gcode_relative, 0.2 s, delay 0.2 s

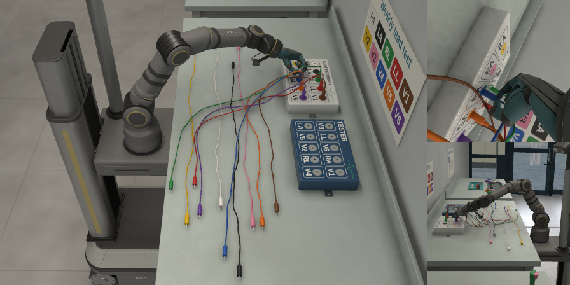R 621 130 926, 52 -70 -49, 78 62 -6, 0, tips 15 32 89, 16 47 90, 5 36 57. Base. Camera 333 -1155 1917, -1 69 -72, 100 1 -1

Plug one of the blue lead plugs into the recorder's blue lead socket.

M100 (thumb) -1.0 -2.8 1.1
M100 (index) 0.0 1.0 1.0
